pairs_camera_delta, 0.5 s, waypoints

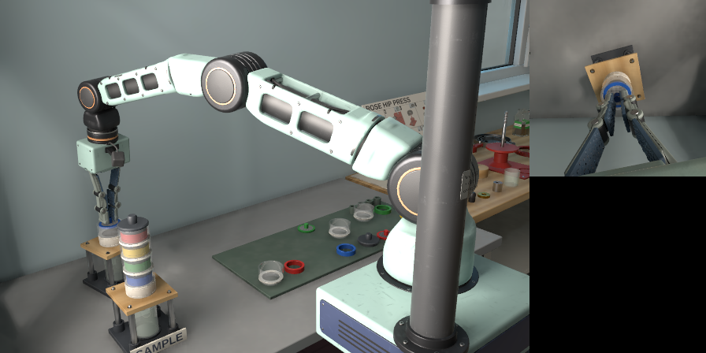R -357 83 1223, -6 90 43, -63 30 -72, 11. Base. Camera 1436, -3 -94 -34

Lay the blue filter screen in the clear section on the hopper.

position x=+1 y=+20 z=+6 grip=-3 | base forward=+0 left=+0 turn_left=+0.0
